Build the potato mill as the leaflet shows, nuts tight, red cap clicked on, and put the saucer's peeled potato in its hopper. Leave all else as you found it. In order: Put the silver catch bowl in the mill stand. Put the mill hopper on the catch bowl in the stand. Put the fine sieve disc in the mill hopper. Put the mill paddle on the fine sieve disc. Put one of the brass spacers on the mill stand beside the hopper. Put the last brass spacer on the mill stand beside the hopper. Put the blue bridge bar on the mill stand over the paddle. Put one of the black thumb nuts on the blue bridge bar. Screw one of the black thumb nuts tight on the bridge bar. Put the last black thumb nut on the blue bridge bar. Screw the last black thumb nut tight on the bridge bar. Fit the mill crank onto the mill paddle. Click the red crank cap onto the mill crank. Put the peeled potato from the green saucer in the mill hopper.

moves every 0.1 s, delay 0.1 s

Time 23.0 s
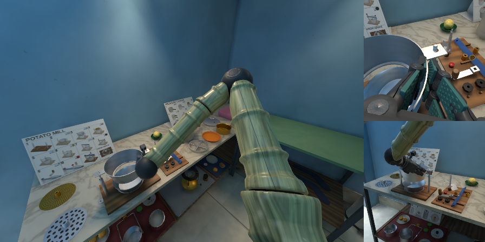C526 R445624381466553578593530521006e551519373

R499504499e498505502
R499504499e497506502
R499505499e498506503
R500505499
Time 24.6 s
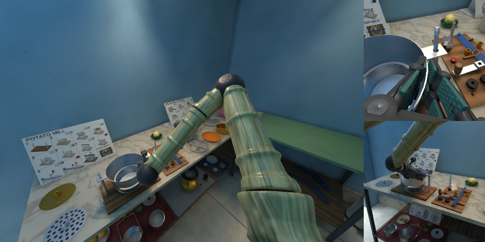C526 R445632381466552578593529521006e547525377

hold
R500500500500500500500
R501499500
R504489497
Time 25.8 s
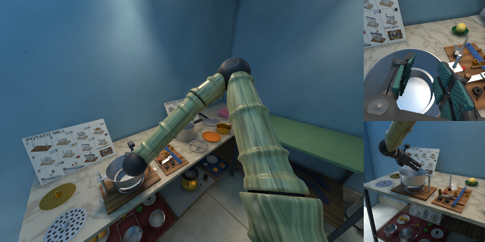C526 R431615373460557572592526530044e544511368

R437491487497484494500
R435495487497483494500e461494490
R435500487498483494500e457497490
R436506487498483494500e455502492
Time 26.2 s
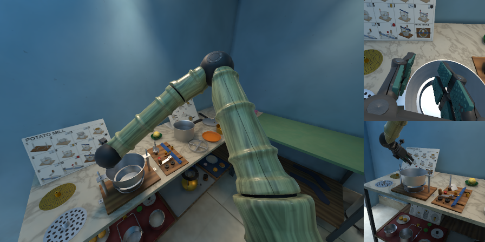C526 R404611368451564559585519550044e526506364

R437511488498483494500
R439517488499483493500
R440521488500483493500
R441525488500484494500
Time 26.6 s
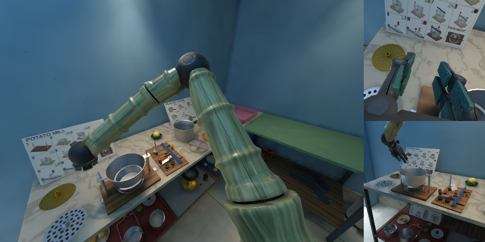C526 R376616362445571545572512569044e505509359

R442528489500484494500
R443530490501484494500
R444530490501485495500
R447531490501487496500
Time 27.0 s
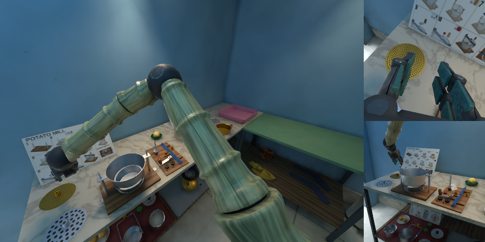C526 R350627357444576532554505584044e482518354

R452533492501491497500
R466531495501495498500
R482526499501498500500
R494515501
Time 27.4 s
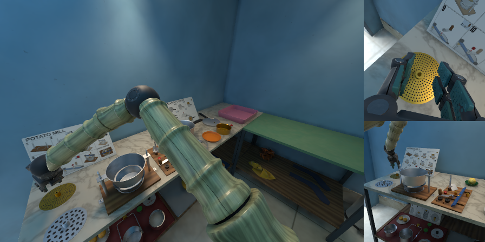C526 R331641354445580524542501591044e465534350

R499506501
hold
hold
hold
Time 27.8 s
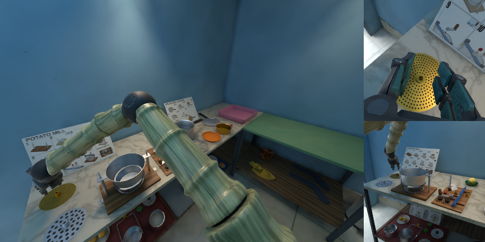C526 R329645354444579525542501591044e462537350

R501500501
R501500501
R502500502
hold
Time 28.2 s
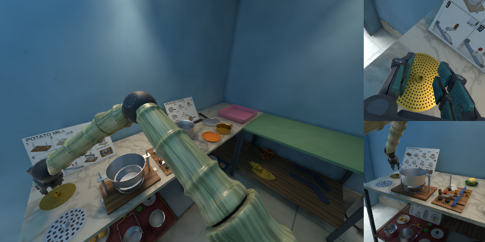C526 R329645354444579525542501591044e463537351

hold
hold
hold
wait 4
R499500498
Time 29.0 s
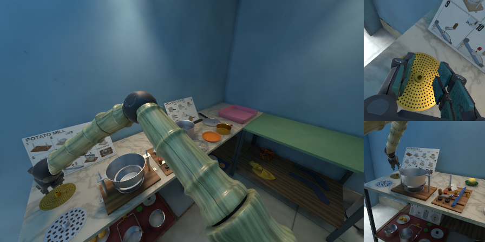C526 R329645355444579525542501591044e463537351

R498500497
hold
R500499501
R500499500
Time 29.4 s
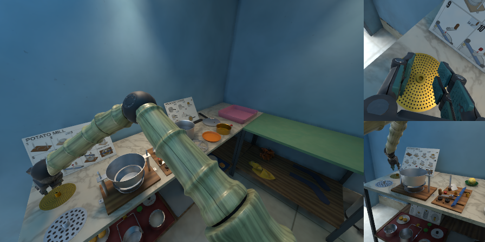C526 R329645354444579525542501591044e463537350

R500502500
R498511501
R495521503
R494527504500499500500
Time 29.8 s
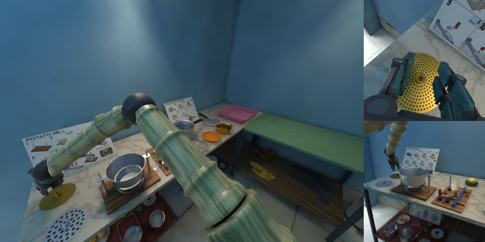C526 R328648355444579525542501591044e462538351

R495526504e490517498
R496520503e490512496
R497513501e494509498
Re498506501
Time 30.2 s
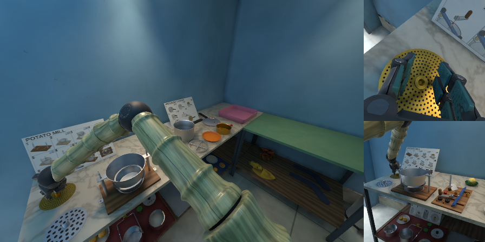C526 R326659356444579524541501591044e458546350

R500501500
R500499499
hold
R499500500500500500460
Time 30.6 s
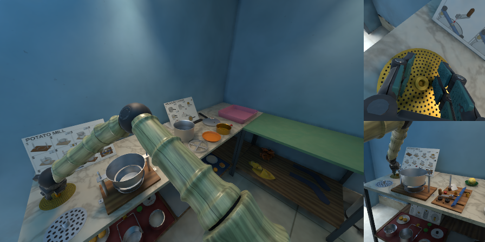C526 R325660356444579524541501591044e457547350

R500500501500500500460
R500500500500500500460
R501500500500500500472
hold
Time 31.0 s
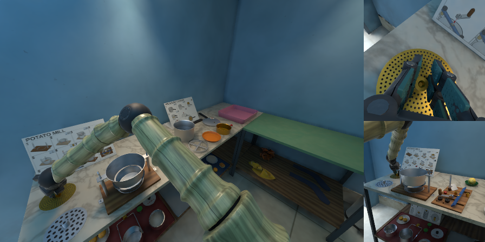C526 R325660356444579524541501591020e457547350

hold
R500498500
R501488500
R503475501
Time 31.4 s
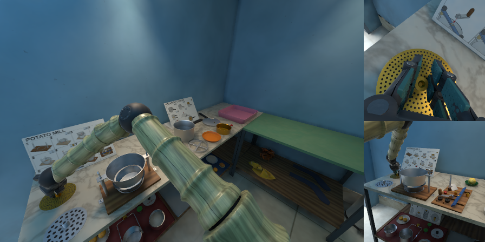C526 R326659356444579524541501591020e458547350

R513463503500501500500
R523455505500502500500
R532453506500503500500
R539456507500504499500
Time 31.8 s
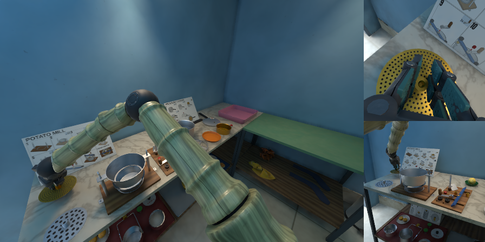C526 R333642358444578526543501590020e465536352

R542458509500505499500
R542458510499505499500e540460502
R543458509499505499500e542462501
R544458510500505499500e544465501
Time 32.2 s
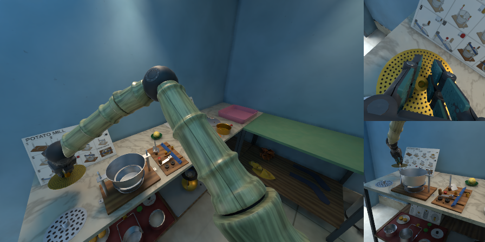C526 R351623362446579530549501587020e482518354

R546461511500506500500
R548465511499506500500
R551471511499505499500
R554475512500505499500
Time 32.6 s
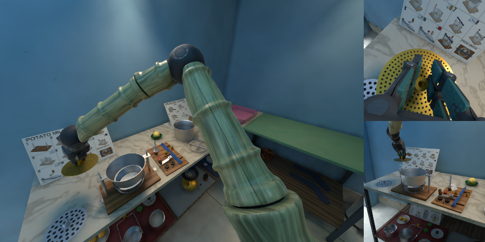C526 R371607366448578534556501583020e502503354

R556481512500506499500
R558487513500506499500
R558494513500506499500
R557503513499506499500
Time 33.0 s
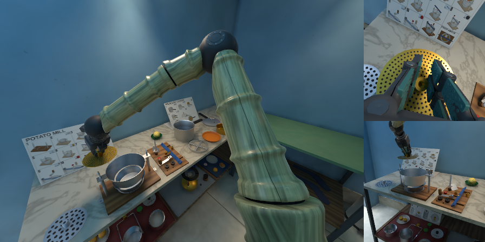C526 R396600372451578538562501578020e525495354

R552517511499506499500
R543531509500506500500
R529543507500504500500
R516548504
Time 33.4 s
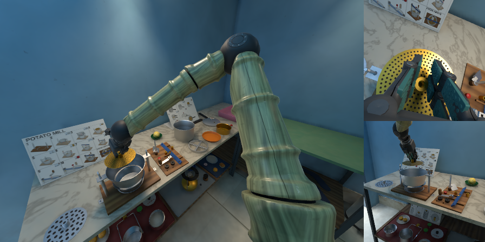C526 R417609376454578542568502573020e542496357

R507540502500501499500
R503526500
R501512498
R500504498
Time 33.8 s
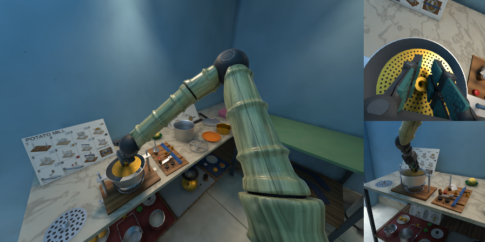C526 R420624377455579542569501572020e540505364

R499500499
hold
hold
hold
R499509499
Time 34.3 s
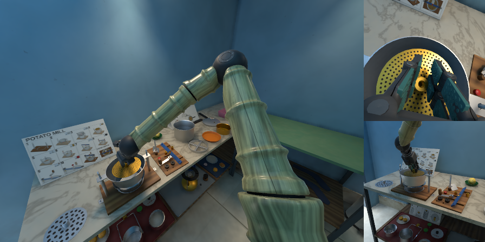C526 R420625376455579542569501572020e540506365

R499520499
R499525499
R500525500
R501522499
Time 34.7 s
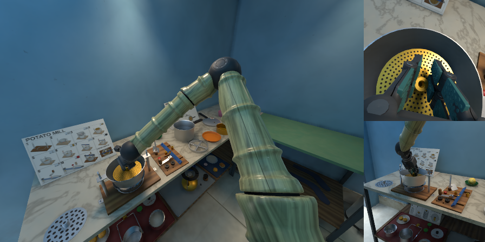C526 R419633376455579542569501572020e537511368

R501518499
R500513499
R500509500499500500500
R499504499
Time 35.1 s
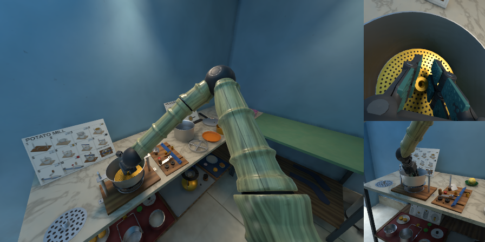C526 R419641376455579542569501572020e535518372

hold
hold
hold
R500501500500500500524
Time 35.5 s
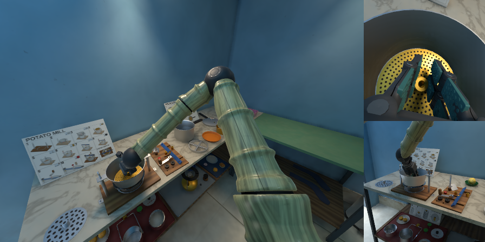C526 R419641376455579542569501572020e535518373

hold
hold
R500499500
R501497499
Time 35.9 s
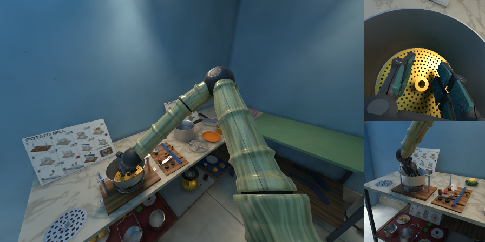C526 R419642376455579542569501572044e535519373

R503485498
R506469497e513475485
R510453500501501501500e523465478
R515444507502502501500
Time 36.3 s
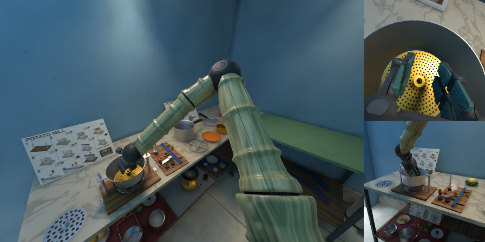C526 R421632375455579542569502572044e538513370

R520447523503505502500
R523455537505507504500
R525466549506508505500
R526478555506509505500
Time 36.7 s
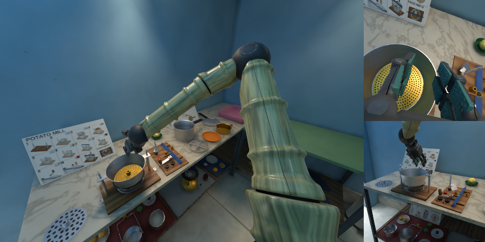C526 R430610387455574550575501566044e554501361

R526496557507509504500
R527511557507510504500
R525526553507509504500
R523537549507508503500
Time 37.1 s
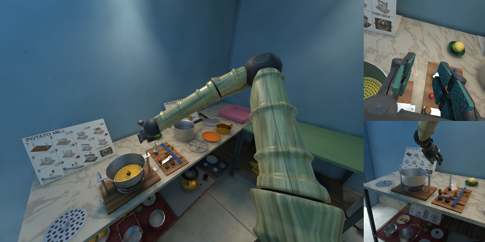C526 R442610412458566562583501555044e567508364

R519542544507507503500
R515542539506506502500
R508536526
R501527514501501501500
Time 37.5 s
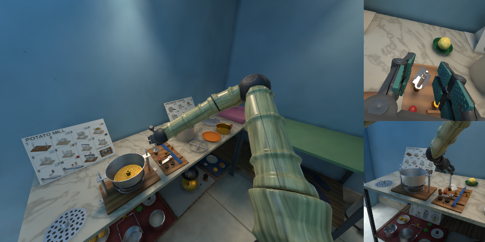C526 R450628431462559571588499547044e570525373

R498515505
Re496502502
R499500499
hold
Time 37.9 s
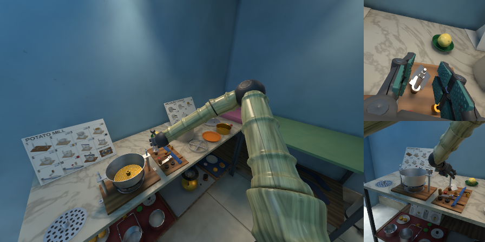C526 R450633433462559572588500547044e569531377

R499500499
hold
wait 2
R499511502
R498522505
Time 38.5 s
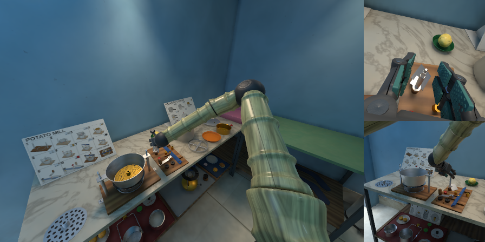C526 R450633433462559572588500547044e569531377

R498528508
R497526508
R498520505500500500500
R498513503
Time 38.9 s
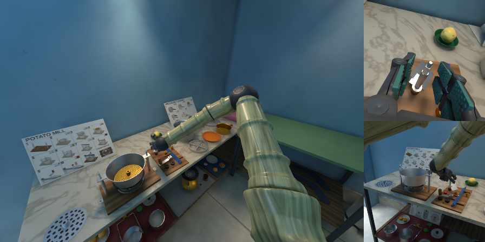C526 R449644436462559572588500547044e565538380

R499506501
R498501499
hold
hold
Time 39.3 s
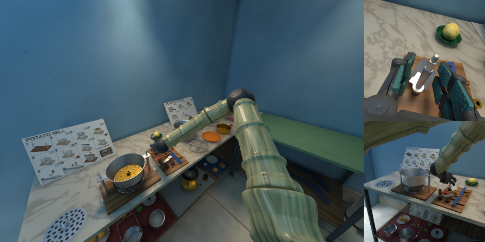C526 R448648437462559571588500547044e564541381

R500500500500500500460
R500500500500500500460
R500500500500500500460
R501499500500500500475
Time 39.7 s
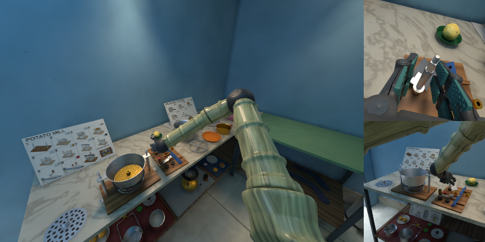C526 R448648437462559571588500547025e564541381

hold
hold
R500497499
R500487499
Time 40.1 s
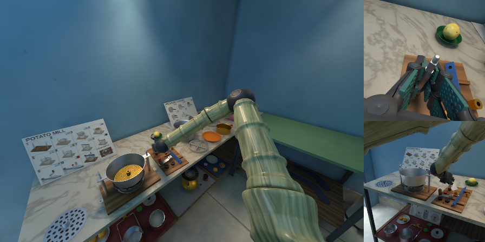C526 R448648437462559571588500547010e564541381

R500475498
R497467491500499499500
R492462482500498499500e501471488
R487458472500494500500e504469485
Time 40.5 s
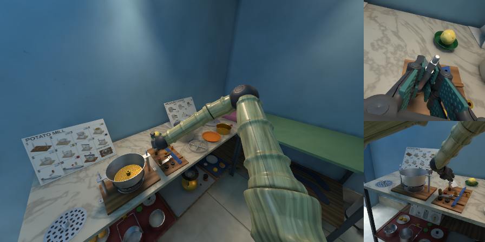C526 R448639435462559571588500548010e566535379

R483456465500490500500e508469483
R483454461500488500500e509469482
R483454460500487501500e509468480
R481459457500486501500
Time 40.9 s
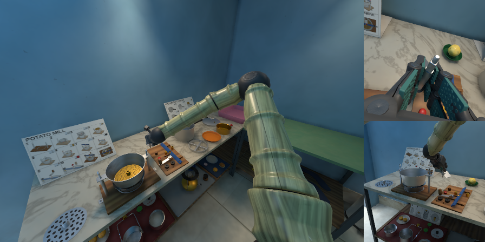C526 R441620421453559566581500558010e569521372

R479464453500485500500
R477475449500485500500
R476488446500486501500
R476502444500486501500
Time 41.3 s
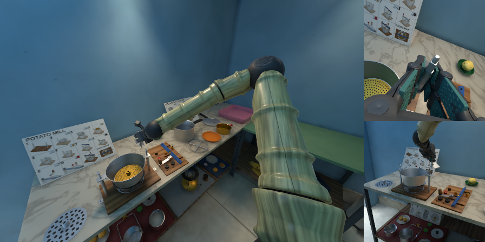C526 R433604401439558554567500574010e570510364

R477513446500486501500
R481527456500488501500
R486536469500491501500
R492535483
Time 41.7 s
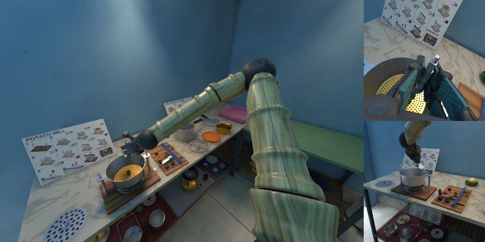C526 R423609379430557542552500586010e565514368

R496527493499498500500
R499514497
hold
hold
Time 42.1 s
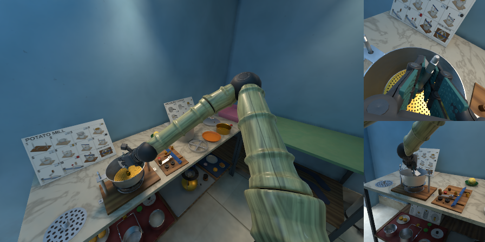C526 R421621374428557539548501588010e562524374

R500500500
hold
hold
R499501500
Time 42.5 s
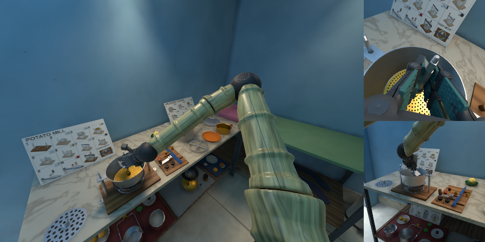C526 R421621374428557539548501588010e562524375

R499503500500500501500e498503502
R498504501
R498505500
R499505500
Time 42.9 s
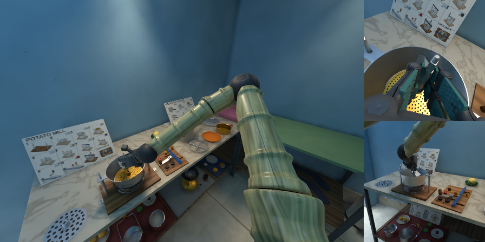C526 R421623375427557539548502588010e561525375

R500505500
R500505500
R500505499
R500505499
